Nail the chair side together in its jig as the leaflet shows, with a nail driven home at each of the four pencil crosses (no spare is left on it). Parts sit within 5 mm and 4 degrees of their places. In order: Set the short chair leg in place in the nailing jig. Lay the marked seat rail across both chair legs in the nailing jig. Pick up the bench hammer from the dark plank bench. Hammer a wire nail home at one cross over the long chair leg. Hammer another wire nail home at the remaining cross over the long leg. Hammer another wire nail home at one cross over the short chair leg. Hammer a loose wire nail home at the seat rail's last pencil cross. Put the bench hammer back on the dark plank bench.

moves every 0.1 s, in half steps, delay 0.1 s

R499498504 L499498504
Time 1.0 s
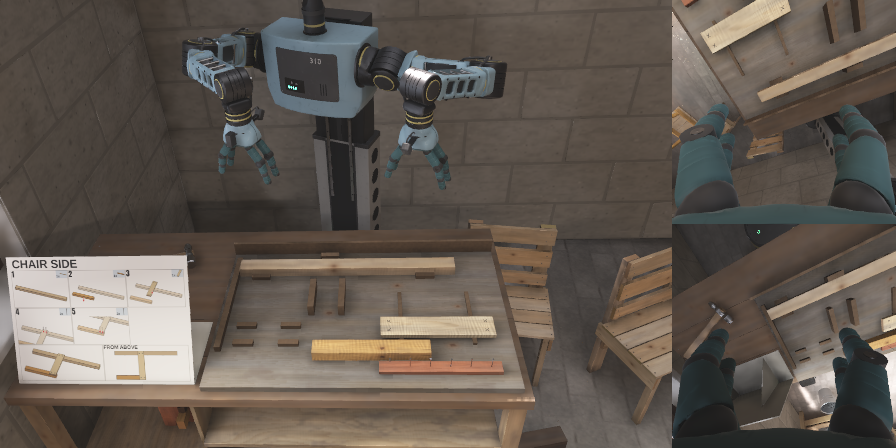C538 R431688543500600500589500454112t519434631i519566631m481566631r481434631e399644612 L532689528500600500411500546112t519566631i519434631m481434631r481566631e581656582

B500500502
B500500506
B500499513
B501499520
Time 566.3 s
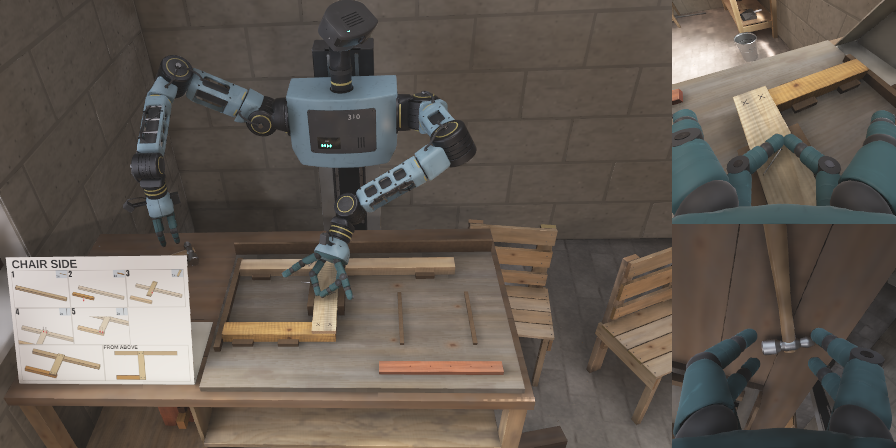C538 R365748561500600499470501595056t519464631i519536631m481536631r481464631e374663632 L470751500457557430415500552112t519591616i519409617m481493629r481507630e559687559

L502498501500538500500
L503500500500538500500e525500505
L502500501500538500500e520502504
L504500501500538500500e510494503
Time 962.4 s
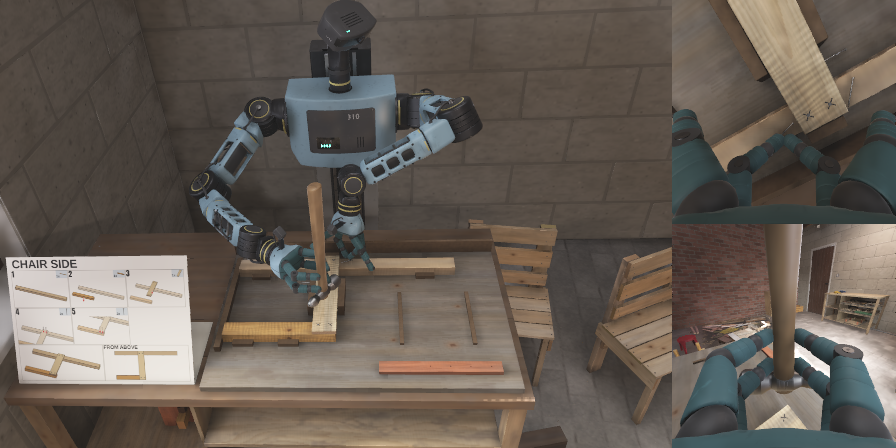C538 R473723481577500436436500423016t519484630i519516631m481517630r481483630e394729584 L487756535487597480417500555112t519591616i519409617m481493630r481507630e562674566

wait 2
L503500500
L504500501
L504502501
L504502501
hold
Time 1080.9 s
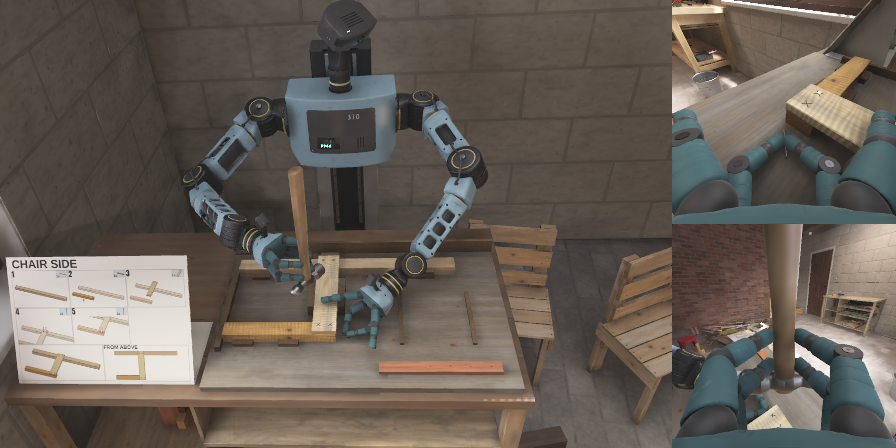C538 R465714481577499436436499423016t519484630i519516631m481517631r481483630e389724585 L486763478425534443438496578112t519591616i519409617m481493629r481507630e570710564

L506498500500492500500
L506498500500492500500
L503500500500492500500
L503498500500494500500
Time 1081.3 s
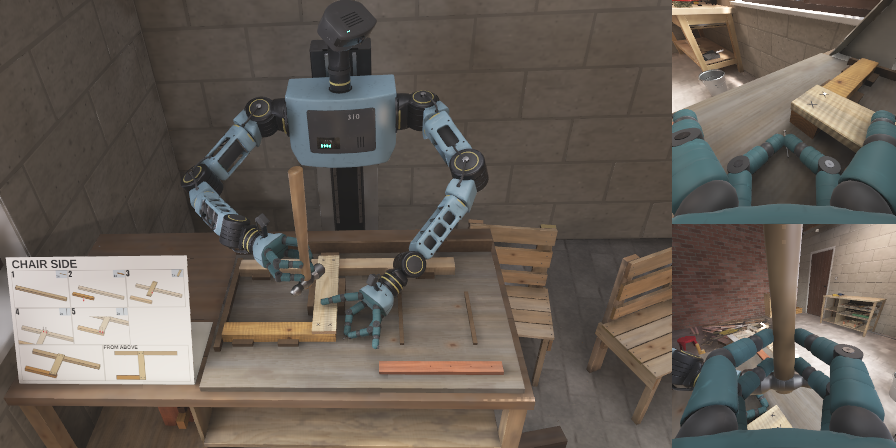C538 R465714481577499436436499423016t519484630i519516631m481517631r481483630e389724585 L487763478428534440435496576112t519591616i519409617m481493629r481507630e571712565

L503500500500494500500
L506498500500492500500
hold
L504498501499494502500
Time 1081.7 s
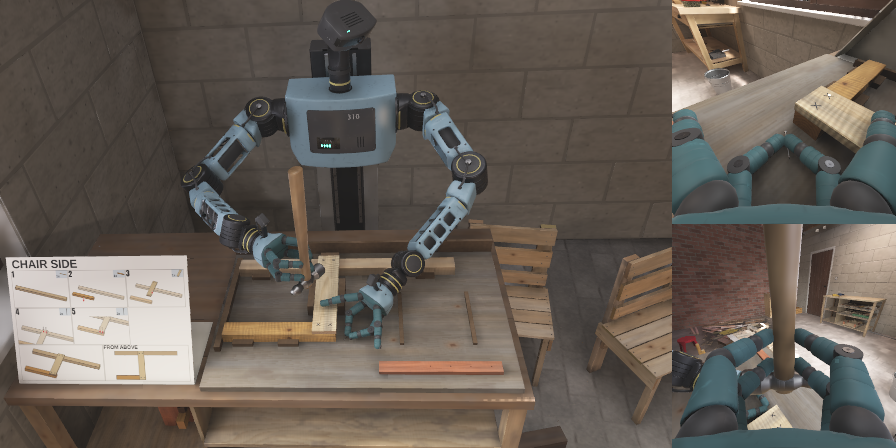C538 R465714481577499436436499423016t519484630i519516631m481517631r481483630e389724585 L487763477431535437431496573112t519591616i519409617m481493629r481507630e573716566

Lr500496499
L502500501r500497499
Lr500496499
Lr500497499
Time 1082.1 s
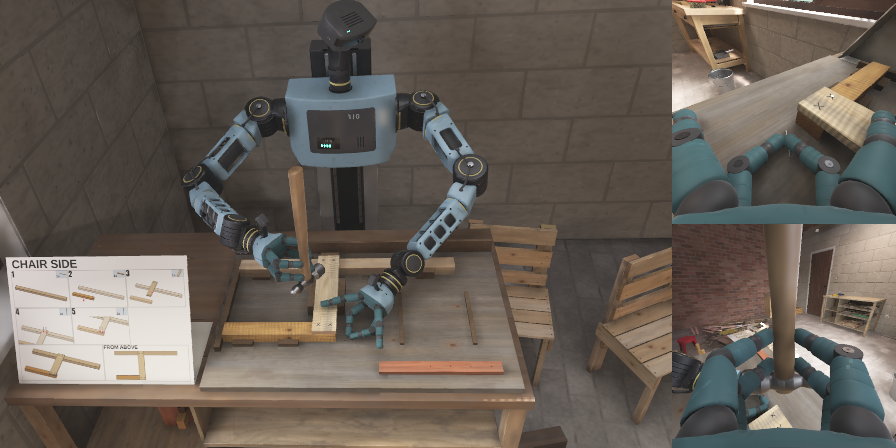C538 R465714481577499436436499423016t519484630i519516631m481517631r481483630e389724585 L488763477432534435430495572112t519591616i519409617m481493629r481507630e573718567

Lr500496498
Lr500494498
Lr500493497
Lr500492496
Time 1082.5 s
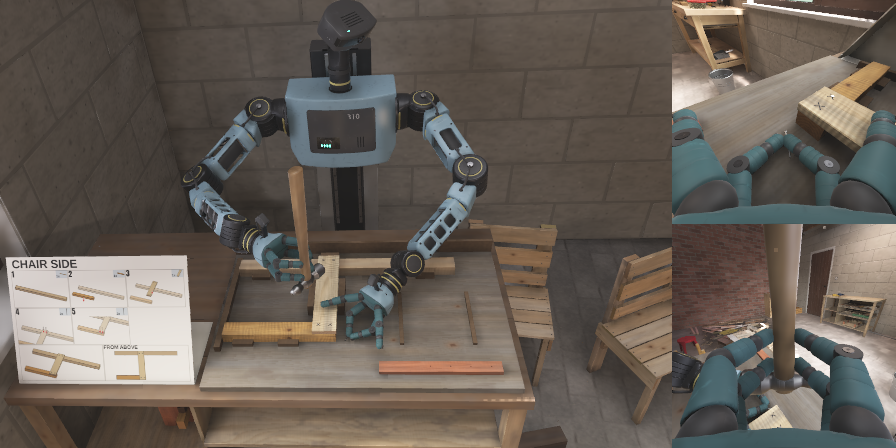C538 R465714481577499436436499423016t519484630i519516631m481517631r481483630e389724585 L488763477432534435430495572112t519591616i519409617m481493630r481506629e573718567

Lm500503499r500493497
Lr500497499
Lr500499500
hold
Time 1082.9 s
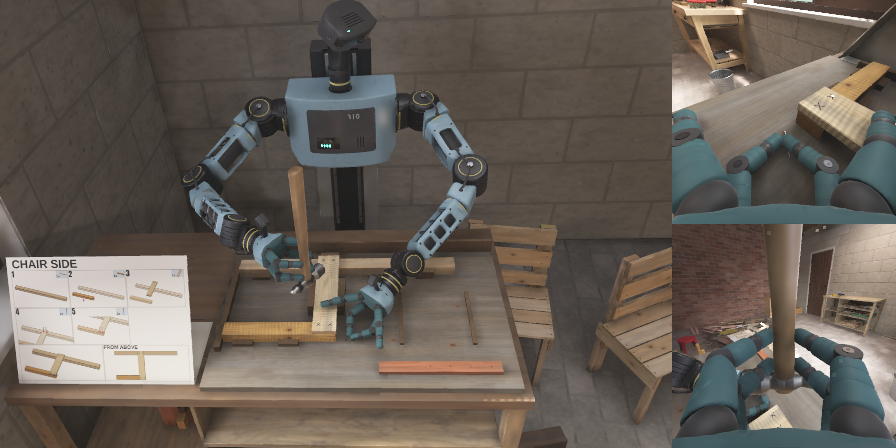C538 R465714481577499436436499423016t519484630i519516631m481517631r481483630e389724585 L488763477432534435430495572112t519591616i519409617m481492630r481505629e573718567

Lr500499499
hold
Lr500497498
Lr500496498
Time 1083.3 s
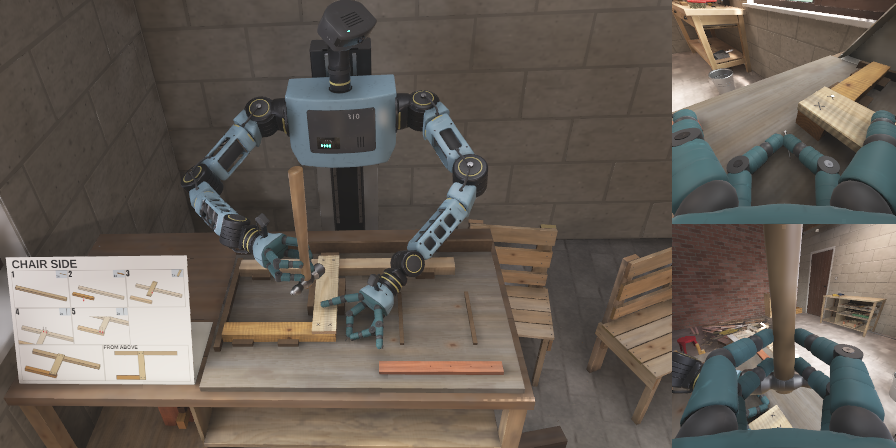C538 R465714481577499436436499423016t519484630i519516631m481517631r481483630e389724585 L488763477432534435430495572112t519591616i519409617m481492630r481506629e573718567

Lr500495498
Lr500494498
hold
L500496503r500497499
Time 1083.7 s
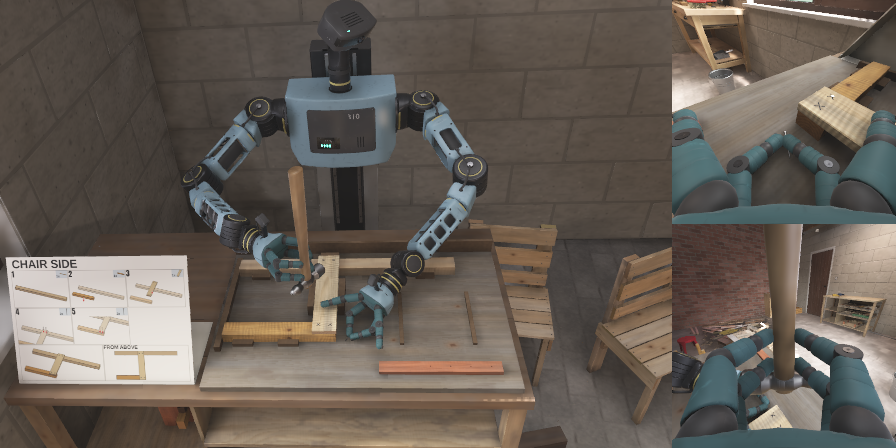C538 R465714481577499436436499423016t519484630i519516631m481517631r481483630e389724585 L488763477432534435430495572112t519591616i519409617m481492630r481505629e573718567

L500492503r500499500
L500490503
L499488504r500499500
L496490502500504500500
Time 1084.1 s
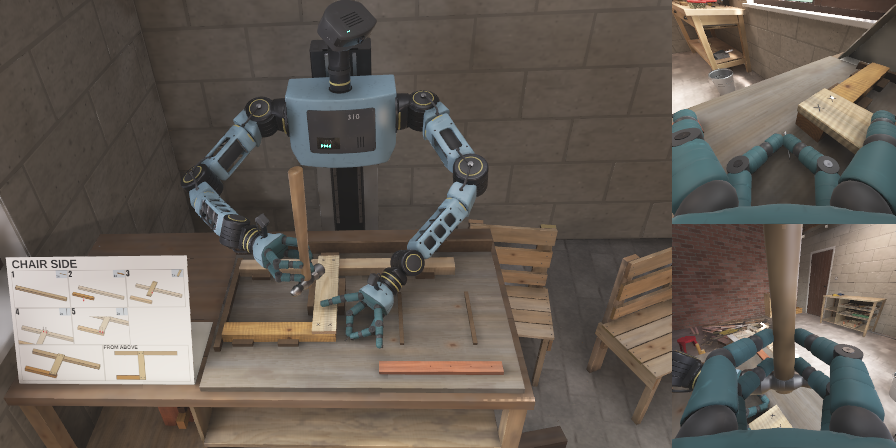C538 R465714481577499436436499423016t519484630i519516631m481517631r481483630e389724585 L488762476432534435430495572112t519591616i519409617m481492630r481506630e573717567

L494492498500508500500r500499499
L490494494500512500500
L489496491500514500500
L488498490500514500500
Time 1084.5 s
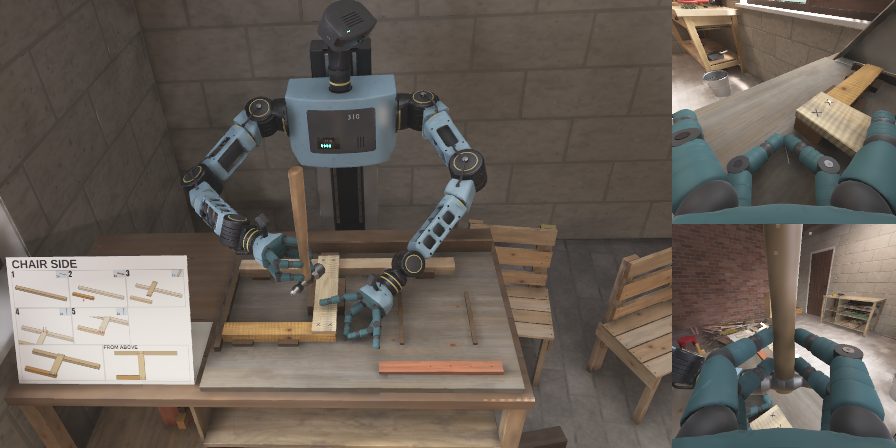C538 R465714481577499436436499423016t519484630i519516631m481517631r481483630e389724585 L486761476428534439434495575112t519591616i519409617m481493630r481506630e571712565

L489496488498516499500
L488496490498514499500
L490494494498514499500
L494496498
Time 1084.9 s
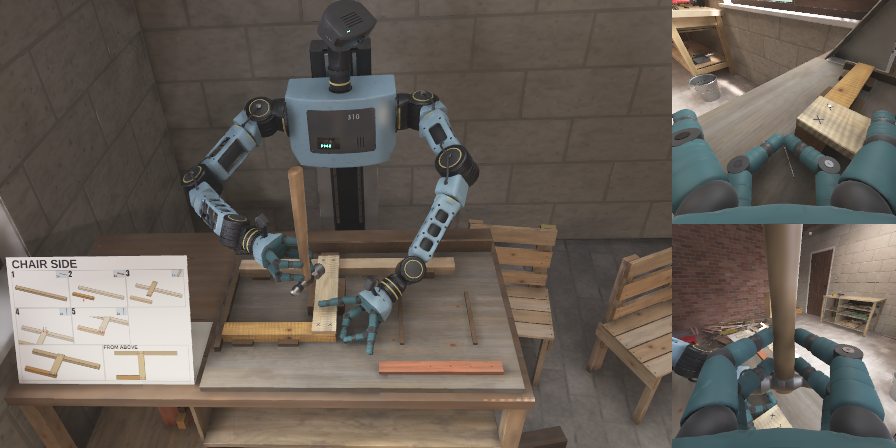C538 R465714481577499436436499423016t519484630i519516631m481517631r481483630e389724585 L484761473423534446441496581112t519591616i519409617m481493630r481507630e563706562

L497496500
hold
hold
hold
L500502506500494500500
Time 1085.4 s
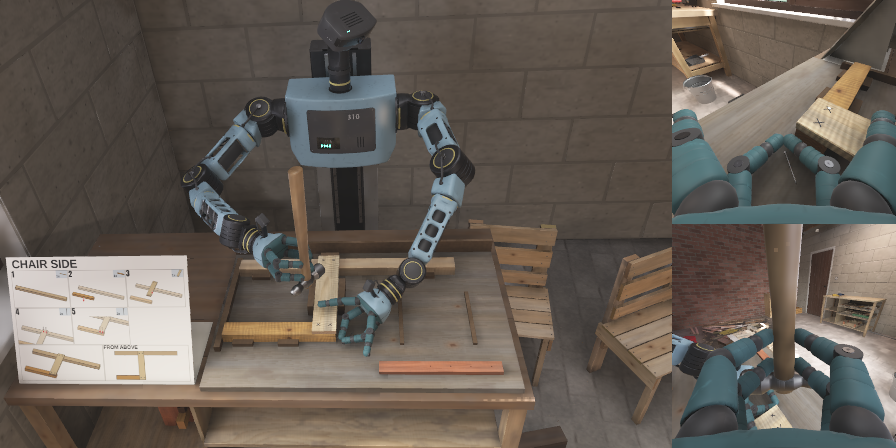C538 R465714481577499436436499423016t519484630i519516631m481517631r481483630e389724585 L483761472422534448444496582112t519591616i519409617m481493630r481507630e559706561

L500504506500490500500
L499506507500488500500
L502506507500488500500
L501506508500490500500
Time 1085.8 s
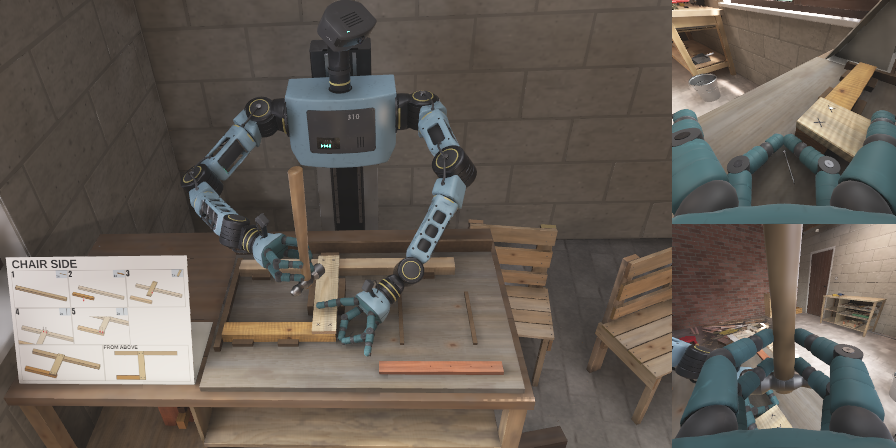C538 R465714481577499436436499423016t519484630i519516631m481517631r481483630e389724585 L483761473424534444440496580112t519591616i519409617m481493630r481507630e561707561

hold
L502502504
L502500504
L503500505
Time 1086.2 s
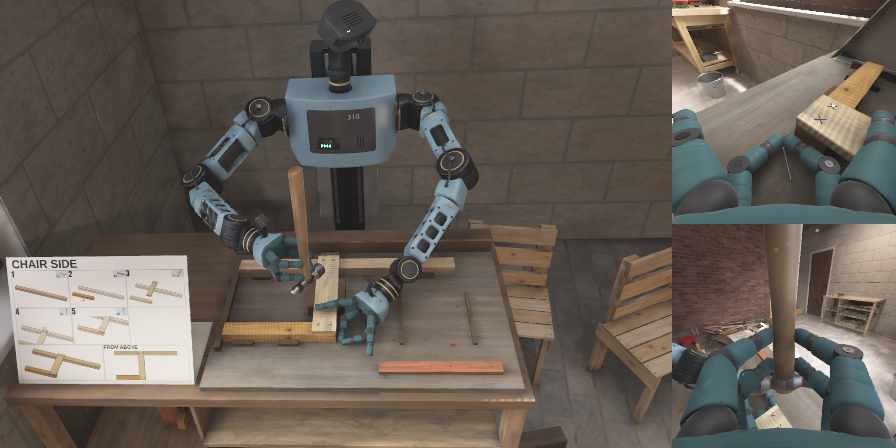C538 R465714481577499436436499423016t519484630i519516631m481517631r481483630e389724585 L483763473427534441436496577112t519591616i519409617m481493630r481507630e563709562

L503498508
L505498510
L507498511500498500500
L508498509
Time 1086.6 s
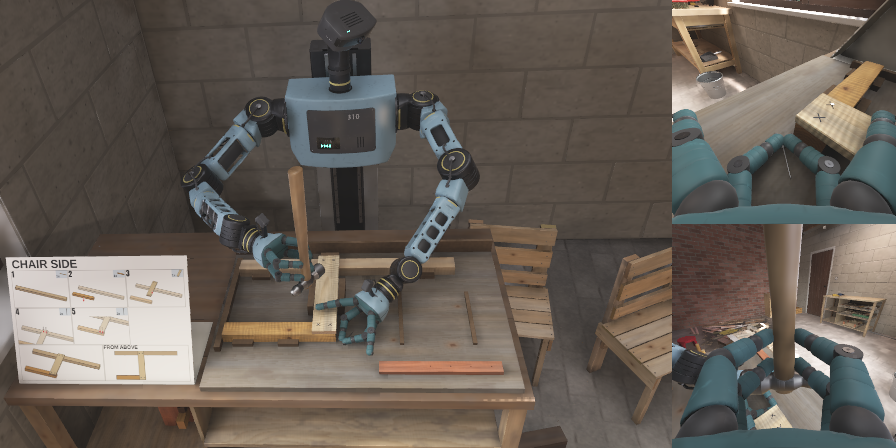C538 R465714481577499436436499423016t519484630i519516631m481517631r481483630e389724585 L483763474427534441436496577112t519591616i519409617m481493630r481507630e565710562

L507500511500496500500
L505498512
L508498512500496500500
L507498514500496500500
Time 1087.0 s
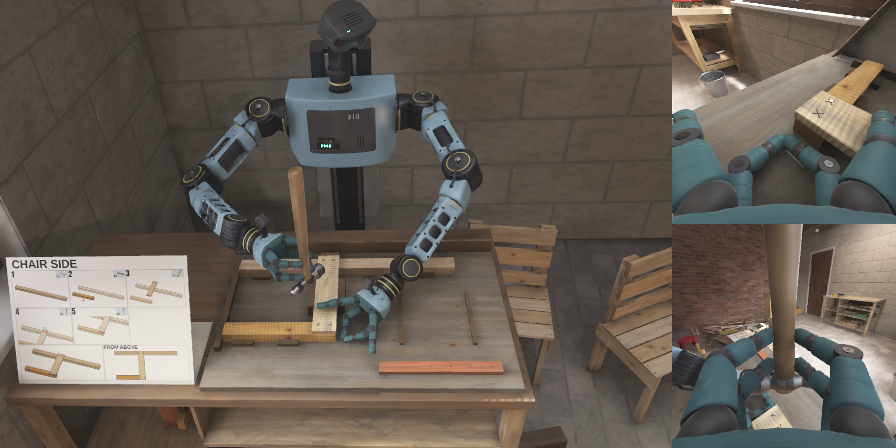C538 R465714481577499436436499423016t519484630i519516631m481517631r481483630e389724585 L484763475428534440435496576112t519591616i519409617m481495629r481505629e567711563

L507500514500496500500
L507498511499496502500
L505498512499496502500
L507498511500496500500
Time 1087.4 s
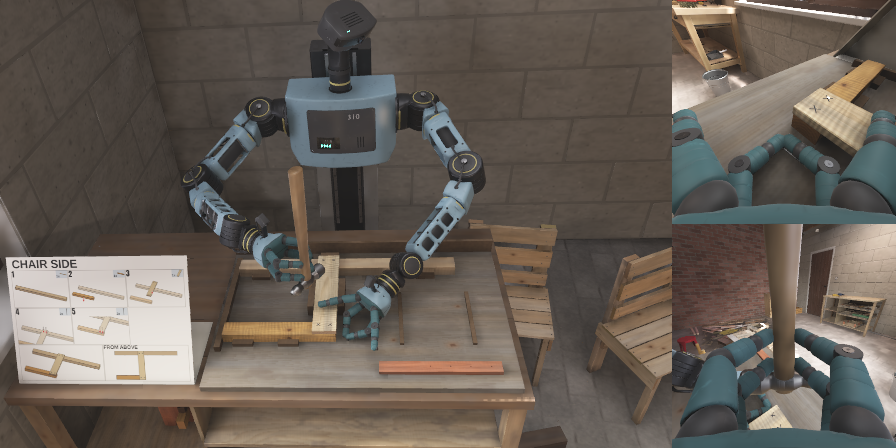C538 R465714481577499436436499423016t519484630i519516631m481517631r481483630e389724585 L486763476429534438433496574112t519591616i519409617m481495629r481506629e570714565

L504498511
L505498507500498500500
hold
L502498504
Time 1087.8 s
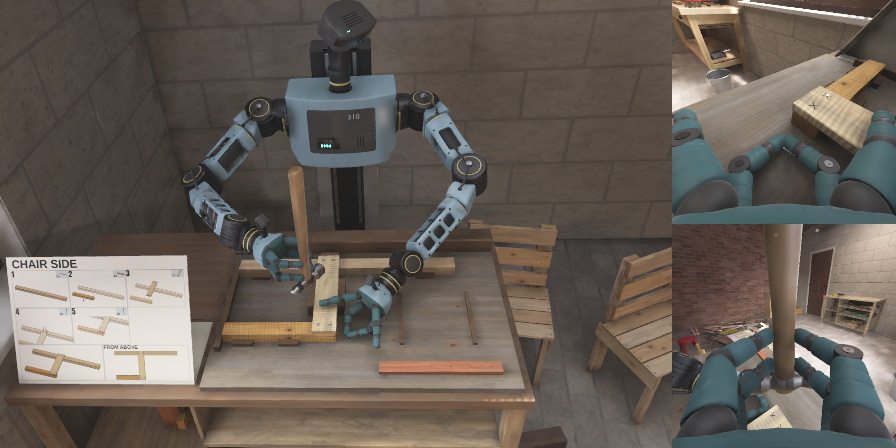C538 R465714481577499436436499423016t519484630i519516631m481517631r481483630e389724585 L487763477431534437432496573112t519591616i519409617m481495629r481506629e573717566

hold
hold
hold
L499498502500502500500
L496496502500504500500
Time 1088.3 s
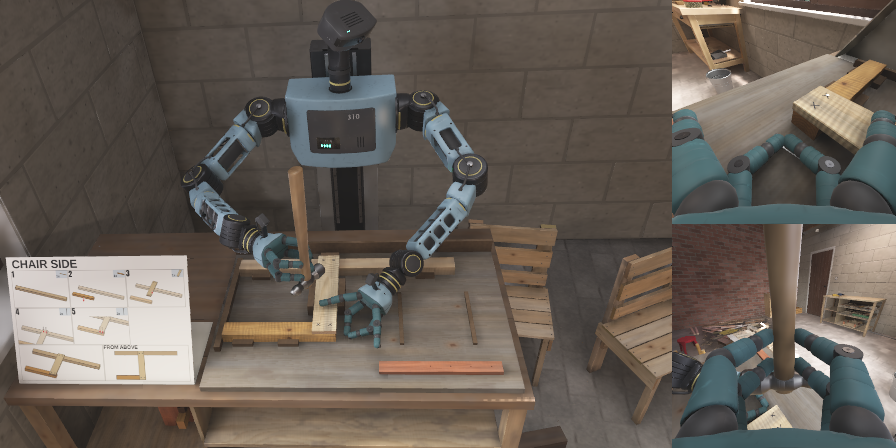C538 R465714481577499436436499423016t519484630i519516631m481517631r481483630e389724585 L487763478431534437431496573112t519591616i519409617m481494629r481507630e573717567

L496494502500506500500
L495492503500508500500
L496490505500510500500
L496490505499514502500
